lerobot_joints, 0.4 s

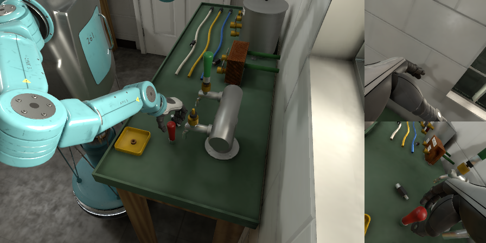R joints 97 65 -124 128 43 -32 41, 386 -202 97, 0 0 -100, 71 71 0, 42, tips 15 18 125, 23 74 126, 6 75 126. L joints 77 7 -28 123 30 -102 108, 486 -3 551, 36 -86 -35, -92 -38 -1, 96, tips 15 12 123, 21 -106 124, 4 -106 125. Torso joints 336. Base. Camera 453 -746 704, -4 68 -74, 100 4 -2
{"right_j1.pos": 96.9, "right_j2.pos": 65.3, "right_j3.pos": -123.8, "right_j4.pos": 128.3, "right_j5.pos": 42.8, "right_j6.pos": -32.3, "right_j7.pos": 40.6, "right_grip.pos": 43, "right_thumb_x.pos": 15.4, "right_thumb_y.pos": 17.9, "right_thumb_z.pos": 124.5, "right_index_x.pos": 23.5, "right_index_y.pos": 74.4, "right_index_z.pos": 125.5, "right_middle_x.pos": 6.5, "right_middle_y.pos": 74.9, "right_middle_z.pos": 125.6, "left_j1.pos": 76.8, "left_j2.pos": 6.9, "left_j3.pos": -28.5, "left_j4.pos": 122.7, "left_j5.pos": 29.8, "left_j6.pos": -101.8, "left_j7.pos": 108.2, "left_grip.pos": 100, "left_thumb_x.pos": 15.2, "left_thumb_y.pos": 11.9, "left_thumb_z.pos": 123.1, "left_index_x.pos": 21.2, "left_index_y.pos": -105.6, "left_index_z.pos": 124.3, "left_middle_x.pos": 4.1, "left_middle_y.pos": -106.2, "left_middle_z.pos": 125.3, "t1.pos": 336.2, "forward.pos": 0.0, "left.pos": 0.0, "turn_left.pos": 0.0}

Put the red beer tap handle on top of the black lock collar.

{"right_j1.pos": 94.6, "right_j2.pos": 64.8, "right_j3.pos": -123.2, "right_j4.pos": 127.2, "right_j5.pos": 40.5, "right_j6.pos": -31.6, "right_j7.pos": 41.7, "right_grip.pos": 37, "right_thumb_x.pos": 15.4, "right_thumb_y.pos": 21.5, "right_thumb_z.pos": 124.0, "right_index_x.pos": 23.5, "right_index_y.pos": 71.8, "right_index_z.pos": 125.0, "right_middle_x.pos": 6.5, "right_middle_y.pos": 71.7, "right_middle_z.pos": 125.1, "left_j1.pos": 76.8, "left_j2.pos": 7.0, "left_j3.pos": -28.5, "left_j4.pos": 122.7, "left_j5.pos": 29.8, "left_j6.pos": -101.8, "left_j7.pos": 108.2, "left_grip.pos": 100, "left_thumb_x.pos": 15.1, "left_thumb_y.pos": 11.9, "left_thumb_z.pos": 123.1, "left_index_x.pos": 21.2, "left_index_y.pos": -105.6, "left_index_z.pos": 124.3, "left_middle_x.pos": 4.1, "left_middle_y.pos": -106.1, "left_middle_z.pos": 125.3, "t1.pos": 336.2, "forward.pos": 0.0, "left.pos": 0.0, "turn_left.pos": 0.0}
